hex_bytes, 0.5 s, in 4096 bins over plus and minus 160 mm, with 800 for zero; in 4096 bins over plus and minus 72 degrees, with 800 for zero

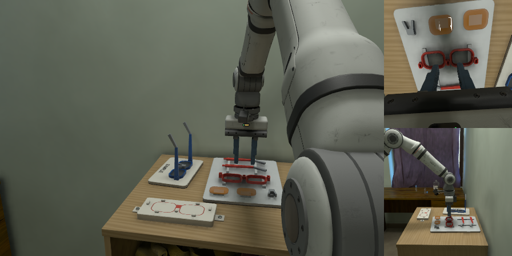R 146 329 834, 0 100 0, -99 0 17, 34. Base. Camera 1310, 0 27 96, 100 0 0

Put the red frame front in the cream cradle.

7FD7FDA17800800800B07800800800
